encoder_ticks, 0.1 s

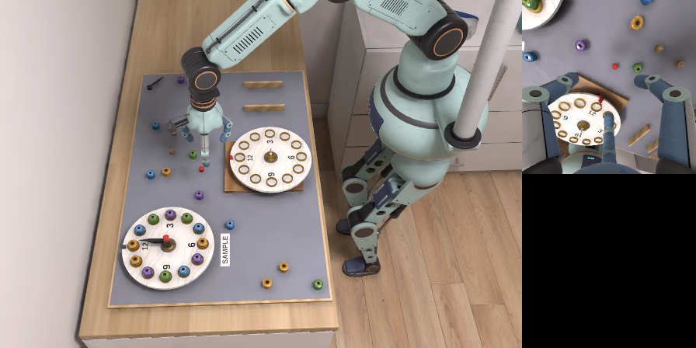R joints -19 43 77 -2 53 110, 570 195 122, 3 1 -100, 0 -100 -1, 85, tips 0 -57 147, 42 24 147, -40 23 146. Torso joints 309. Base. Camera 469 1031 1126, -3 -59 -81, -100 4 0
1836,2534,2928,2026,2653,3296,85,0,-57,147,42,24,147,-40,23,146,309,0,0,2048

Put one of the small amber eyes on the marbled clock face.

1849,2627,2748,2027,2729,3299,66,0,-48,147,32,18,147,-30,17,146,309,0,0,2048
